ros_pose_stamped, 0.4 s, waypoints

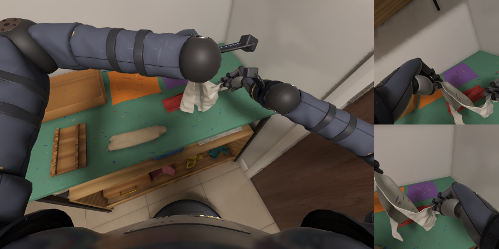R 540 -125 994, 31 61 -73, 95 -25 19, 0, tips 14 48 124, 24 53 126, 3 53 126, -13 47 122, -28 49 109. L 534 -13 1101, 43 -3 -90, -87 -27 -41, 0, tips 15 -42 125, 21 -53 126, 3 -45 125, -12 -47 122, -28 -49 109. Base. Head 0 58. Camera 119 0 1406, 53 0 -85, 0 -100 0
right_pose: {position: {x: 0.5403, y: -0.1251, z: 0.9939}, orientation: {x: -0.715, y: -0.593, z: -0.338, w: 0.148}}
right_gripper: {position: 0.0000}
right_thumb: {thumb_x: 0.0144, thumb_y: 0.0483, thumb_z: 0.1240}
right_index: {index_x: 0.0242, index_y: 0.0527, index_z: 0.1261}
right_middle: {middle_x: 0.0027, middle_y: 0.0530, middle_z: 0.1260}
right_ring: {ring_x: -0.0126, ring_y: 0.0474, ring_z: 0.1219}
right_little: {little_x: -0.0280, little_y: 0.0490, little_z: 0.1095}
left_pose: {position: {x: 0.5336, y: -0.0132, z: 1.1013}, orientation: {x: -0.775, y: 0.591, z: -0.187, w: 0.122}}
left_gripper: {position: 0.0000}
left_thumb: {thumb_x: 0.0151, thumb_y: -0.0425, thumb_z: 0.1246}
left_index: {index_x: 0.0214, index_y: -0.0527, index_z: 0.1263}
left_middle: {middle_x: 0.0027, middle_y: -0.0452, middle_z: 0.1247}
left_ring: {ring_x: -0.0122, ring_y: -0.0467, ring_z: 0.1219}
left_little: {little_x: -0.0276, little_y: -0.0488, little_z: 0.1087}
base: {forward: 0.0000, left: 0.0000, turn_left: 0.000}
head: {pan: 0.001, tilt: 1.013}

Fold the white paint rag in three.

right_pose: {position: {x: 0.5580, y: -0.1342, z: 1.0088}, orientation: {x: -0.673, y: -0.671, z: -0.289, w: 0.114}}
right_thumb: {thumb_x: 0.0193, thumb_y: 0.0802, thumb_z: 0.1068}
right_index: {index_x: 0.0189, index_y: 0.0336, index_z: 0.1171}
right_middle: {middle_x: 0.0046, middle_y: 0.0411, middle_z: 0.1202}
left_pose: {position: {x: 0.5333, y: 0.0022, z: 1.0859}, orientation: {x: -0.785, y: 0.582, z: -0.173, w: 0.121}}
left_thumb: {thumb_x: 0.0193, thumb_y: -0.0754, thumb_z: 0.1073}
left_index: {index_x: 0.0191, index_y: -0.0316, index_z: 0.1166}
left_middle: {middle_x: 0.0046, middle_y: -0.0385, middle_z: 0.1206}
left_ring: {ring_x: -0.0122, ring_y: -0.0468, ring_z: 0.1219}
left_little: {little_x: -0.0275, little_y: -0.0488, little_z: 0.1087}
head: {pan: 0.003, tilt: 1.013}
